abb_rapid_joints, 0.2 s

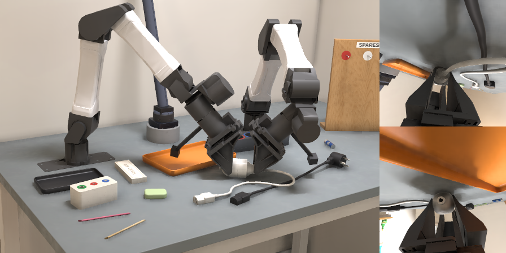R joints 48 8 127 2 88 -3, 327 3 802, 42 52 -74, -78 63 0, 44. L joints 25 38 79 76 48 -102, 375 63 806, -44 -54 -72, 82 -56 -8, 29. Camera 1438 -845 1347, -80 52 -30, 54 84 4
T_ROB_R: MoveAbsJ [48.0,8.4,127.3,2.1,88.0,-2.6], vmax, fine, tool0;
T_ROB_R: g_MoveTo 43.5;
T_ROB_L: MoveAbsJ [25.0,38.4,79.2,75.6,48.0,-102.3], vmax, fine, tool0;
T_ROB_L: g_MoveTo 29.5;

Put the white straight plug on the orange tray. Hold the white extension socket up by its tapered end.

T_ROB_R: MoveAbsJ [47.7,8.3,124.8,6.3,86.5,-3.8], vmax, fine, tool0;
T_ROB_R: g_MoveTo 38.8;
T_ROB_L: MoveAbsJ [24.9,36.9,80.1,75.6,48.0,-100.2], vmax, fine, tool0;
T_ROB_L: g_MoveTo 24.6;
